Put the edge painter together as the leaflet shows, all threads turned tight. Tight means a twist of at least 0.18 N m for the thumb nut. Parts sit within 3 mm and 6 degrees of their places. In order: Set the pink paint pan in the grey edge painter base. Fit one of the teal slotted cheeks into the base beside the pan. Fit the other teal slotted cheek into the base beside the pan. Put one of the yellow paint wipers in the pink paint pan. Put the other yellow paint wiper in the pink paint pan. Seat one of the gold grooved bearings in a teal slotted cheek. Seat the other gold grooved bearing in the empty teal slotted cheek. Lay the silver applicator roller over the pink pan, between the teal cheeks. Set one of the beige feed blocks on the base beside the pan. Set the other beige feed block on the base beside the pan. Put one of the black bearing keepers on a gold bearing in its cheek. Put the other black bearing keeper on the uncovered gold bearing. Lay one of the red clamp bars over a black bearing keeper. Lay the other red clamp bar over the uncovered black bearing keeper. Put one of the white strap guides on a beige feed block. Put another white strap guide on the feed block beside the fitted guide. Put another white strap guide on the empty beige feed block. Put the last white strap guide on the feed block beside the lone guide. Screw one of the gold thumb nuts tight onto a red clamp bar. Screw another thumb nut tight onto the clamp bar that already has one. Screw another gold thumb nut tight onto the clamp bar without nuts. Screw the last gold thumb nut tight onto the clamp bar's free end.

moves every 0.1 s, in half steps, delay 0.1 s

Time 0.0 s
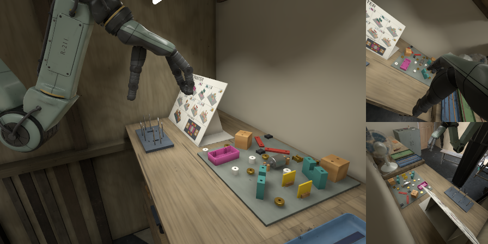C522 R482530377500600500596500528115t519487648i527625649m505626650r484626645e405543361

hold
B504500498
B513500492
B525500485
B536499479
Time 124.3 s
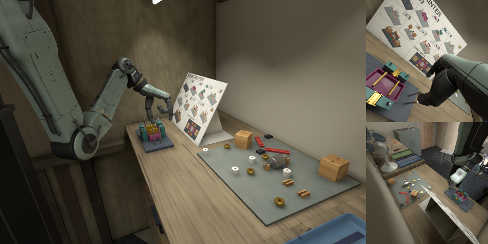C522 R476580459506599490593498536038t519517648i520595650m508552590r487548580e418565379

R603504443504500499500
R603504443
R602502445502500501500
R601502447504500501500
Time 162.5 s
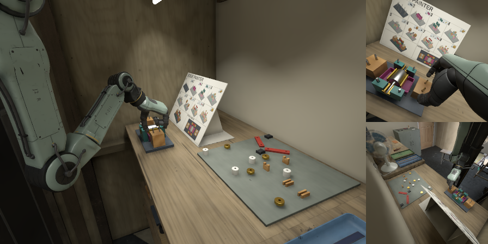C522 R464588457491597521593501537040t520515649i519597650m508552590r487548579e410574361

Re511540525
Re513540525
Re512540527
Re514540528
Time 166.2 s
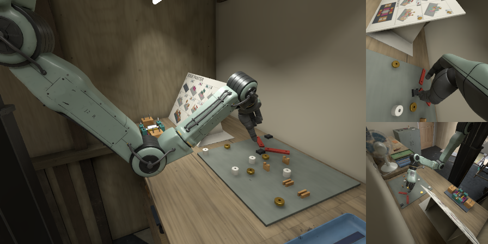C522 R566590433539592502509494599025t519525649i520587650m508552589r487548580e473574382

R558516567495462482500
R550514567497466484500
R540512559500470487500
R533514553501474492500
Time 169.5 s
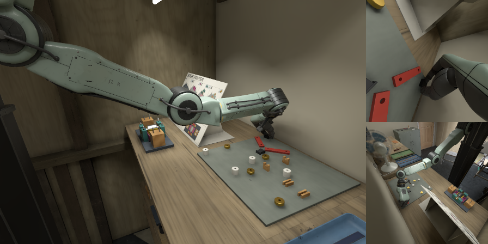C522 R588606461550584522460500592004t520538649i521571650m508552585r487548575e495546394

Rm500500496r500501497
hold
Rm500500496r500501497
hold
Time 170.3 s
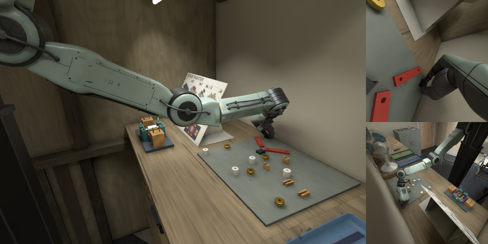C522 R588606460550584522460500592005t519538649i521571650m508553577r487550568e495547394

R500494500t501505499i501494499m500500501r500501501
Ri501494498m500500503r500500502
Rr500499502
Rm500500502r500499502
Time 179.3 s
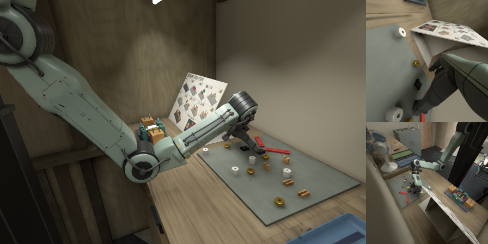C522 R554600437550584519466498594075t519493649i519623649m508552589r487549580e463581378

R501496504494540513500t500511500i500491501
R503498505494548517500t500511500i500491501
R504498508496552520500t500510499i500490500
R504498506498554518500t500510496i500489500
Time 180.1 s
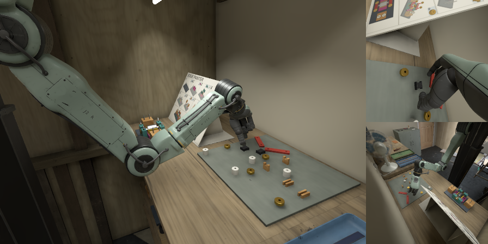C522 R555600437525596486541503591033t521521633i520595642m508552589r487549580e462581386

R506500502507554517500t501504496i502493491
R504502501509552518500t501506497i499501504r500500499
R504502499512552516500t500500499i500501499r500499500
R504502499512552514500t500501500i501498496r500499500
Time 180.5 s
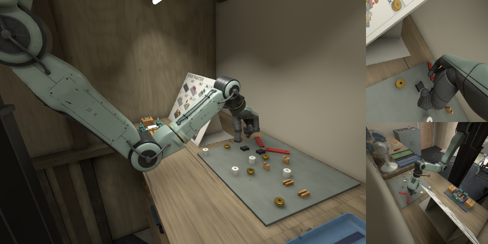C522 R555600437505599487574505567027t522526628i521591636m508552589r487548579e463579389

R504502499513550513500i501497494r500500501
R503504499512542508500t500498501i500501501
R503508499509534505500t500501500i500499500
R501512498505520504500t500501500
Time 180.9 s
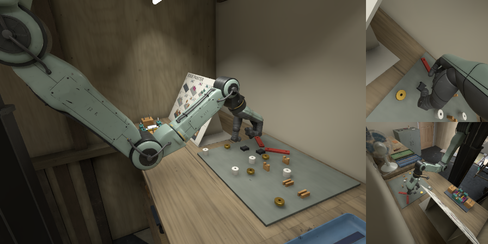C522 R556601438494600496591507540027t522525629i522589632m508552589r487548580e463579390

R500514500t500501499
R500512500500502500500i500499499
hold
hold
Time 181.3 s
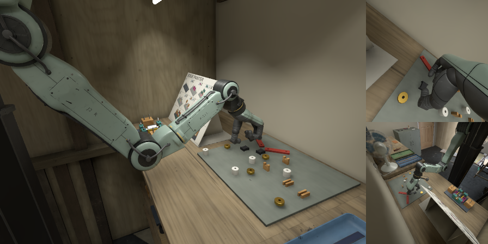C522 R556604438493600497593507537025t522526628i522587630m508552589r487548580e463579389

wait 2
R501506498t500503500i500497500
R501514498502498501500t500505500i500495500
R501522498
R500526500500500500500i501495500
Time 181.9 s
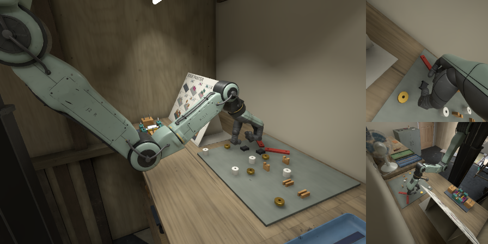C522 R556606437493600498592507538020t522529628i523583630m508552589r487548580e462580389

R500520500t500502500i501495500
R500514500i501495500
R500506500t500502500i500495500
Rt500503500i500495500
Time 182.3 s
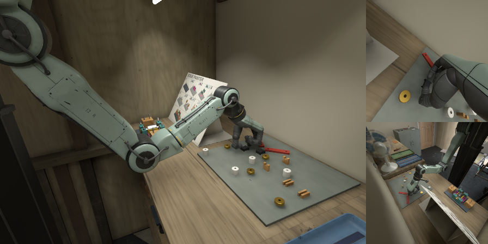C522 R556610437493600497592507537014t522532628i524578630m508552589r487548580e461581388

Rt500504500i500495500
Rt500504500i501495500
Rt500500499i500499500r500500499
Rt501503498i501497498m500500499r500500498
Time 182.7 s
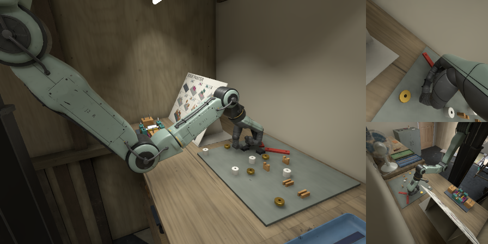C522 R556609437493600497592507537010t522534629i524574631m508552589r487548580e461581388

Rt501505498i501495497m500500496r500500496
Rt501506498i501494497
Rm500500496r500500496
Rt500505497m500500496r500500497
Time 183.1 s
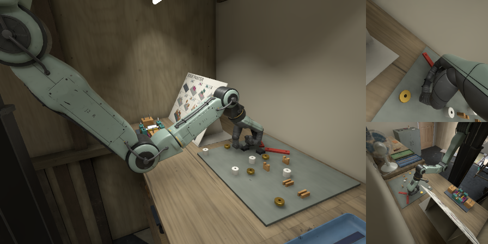C522 R556610437493600497592507537009t523535629i524574631m508552585r487548576e461581388

R500500500m500500496r500500497
R500494500m500500496r500500497e498494499
R500480500e498480499
R500464500m500500496r500501497e500466500
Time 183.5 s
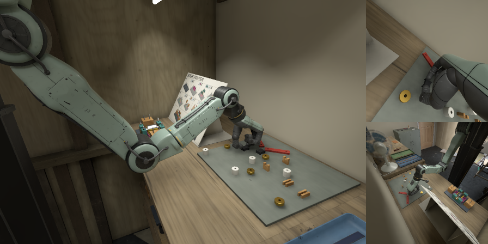C522 R556608437493600497592507537009t523535629i524574631m508552580r487548572e461579388

R500452500e502460501
R500448500m500501497r500501497e504458501
R500454500e502460501
R500460500m500502499r500501498e500462500
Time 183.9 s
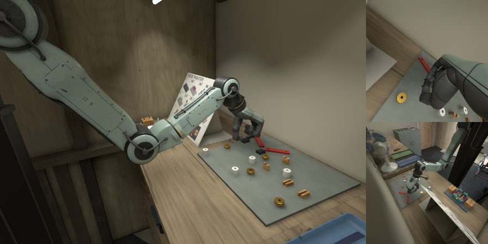C522 R556598437494600498593507537010t523535629i524574631m508553577r487550569e461570389

R500466500e498462499
R500462500r500502499e498460499
R498460499e498460499
R500460500e498460499
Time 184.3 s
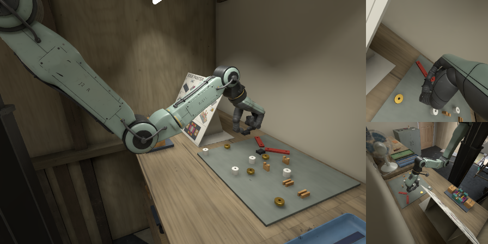C522 R556589437494600498592507537010t523535629i524574631m508554576r487551567e461561389

R500460500e500460500
R500462500e500460500
R500470500e496462499
R500484500e496474499
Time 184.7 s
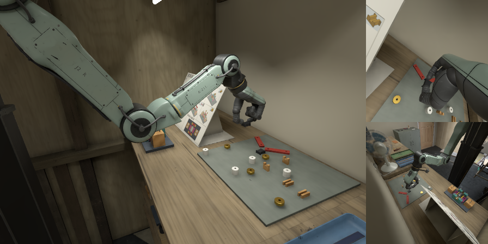C522 R556581437493600497592507537010t523535629i524574631m508554576r487552567e461552388

hold
hold
hold
hold
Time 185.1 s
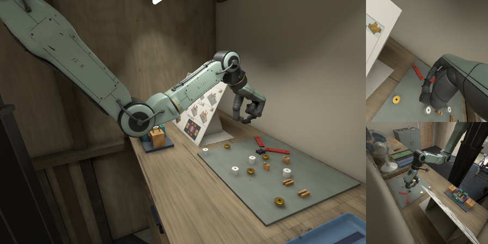C522 R556580437493600497592507537010t523535629i524574631m508554576r487552567e461551388

R496498499
R484500497
R467502498
R438502497
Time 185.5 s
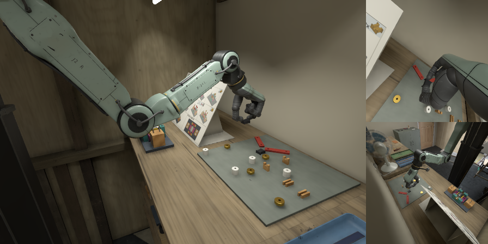C522 R553580437493600498593507537010t523535629i524574631m508554576r487552567e458553388

R411502494
R392502497500502500500
R384504500
R382506506
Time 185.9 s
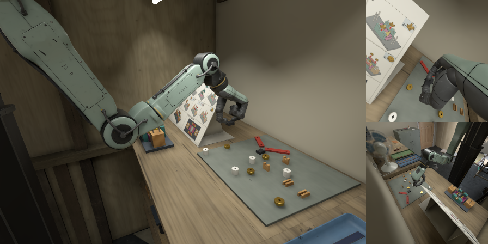C522 R533580436495600498593506536010t523535629i524574631m508554576r487552567e441560383

R382506514501500503500
R384506526501502503500
R387506537
R392506549
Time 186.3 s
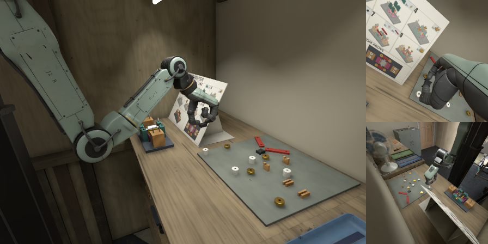C522 R507581441495600499593505535010t523535629i524574631m508554576r487552567e425565377

R398506562
R406506575501502503500
R417506582
R422506591
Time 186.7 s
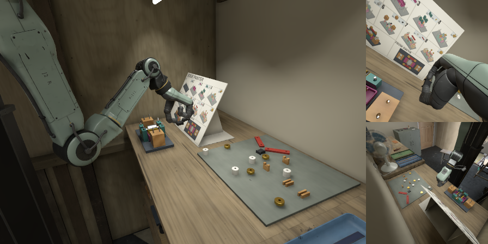C522 R486583455495600499594505534010t523535629i524574631m508554576r487552567e420565378

R428510594501500503500
R436514593
R443520587501502503500
R457526568
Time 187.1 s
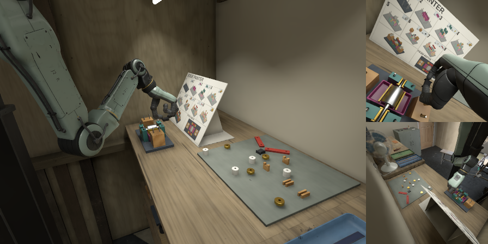C522 R470585475494600499594506534010t523535629i524574631m508554576r487552567e420563389

R472530548
R486528523
R496522505
R501512498
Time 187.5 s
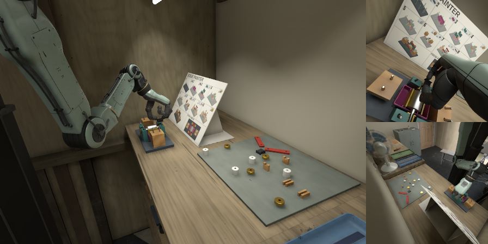C522 R465592484494600499594506533010t523535629i524574631m508554576r487552567e420562392

hold
hold
hold
hold
hold
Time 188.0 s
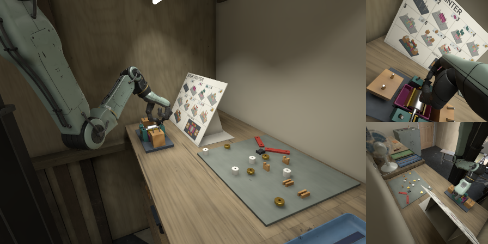C522 R465593484493600500594506533010t523535629i524574631m508554576r487552567e420562392

hold
R499500502498498499500
R499500504495498496500
R499502502493498496500
R500506500
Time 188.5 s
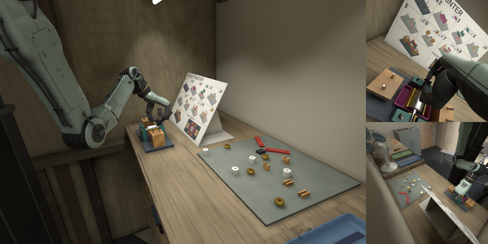C522 R465593484495600497594505534010t523535629i524574631m508554576r487552567e420562393

R500508500
R500508500
R500506500
R502504501
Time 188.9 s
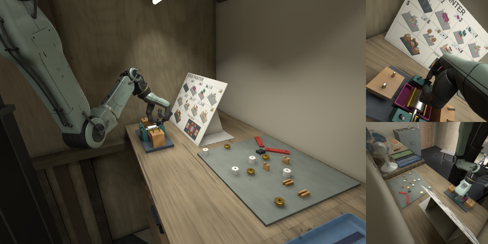C522 R465594484495600496594506534010t523535629i524574631m508554576r487552567e419562393

hold
hold
hold
Rt500502499i501496499
R500502500t500501500i500499500
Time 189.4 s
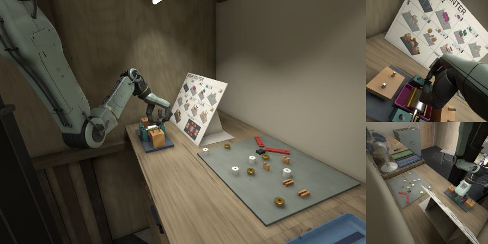C522 R465595484495600496594506534010t523535629i524574631m508554576r487552567e419562393

Rt500499500i500501500
R500500500
R500498500t500498500i500502500
Rt500496500i499505500m500499504r500498504
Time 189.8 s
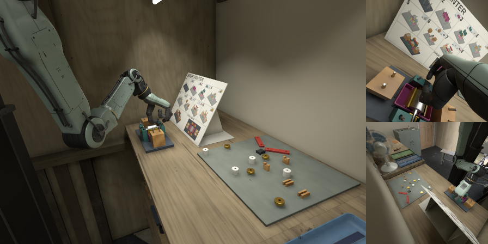C522 R465595484495600496594506534012t523534629i524575631m508554576r487552567e419562393

R500498500t500494501i499508500m500499507r500498506
Rt500496499i499506499m500500507r500499506
Rt500499499m499500507r500499507
Rm499499506r500499506
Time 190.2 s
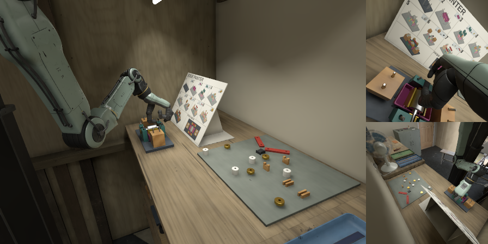C522 R465595484495600496594506534020t523529629i523583630m508554584r487550575e420562393

Rm500499505r500499505
hold
hold
R501488498m500500501
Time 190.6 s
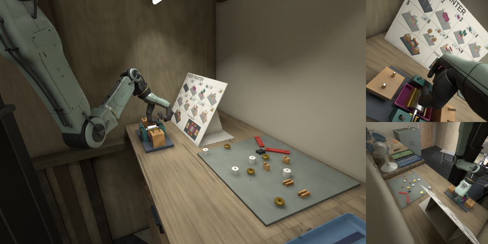C522 R465595484495600496594506534019t523529628i523583630m508553589r487549579e420562393

R504474493
R517466474
R532466452502498501500
R551476428504498501500
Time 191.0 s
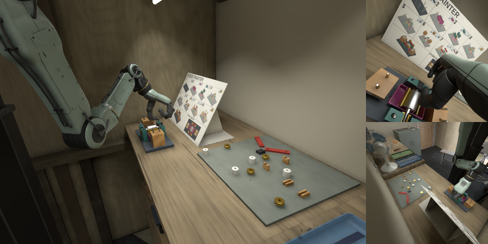C522 R469588479495600497593505535019t523529628i523583630m508552590r487549579e420563390

R562486413506498500500
R567496408506498500500
R571502410506498500500
R576506415506498500500
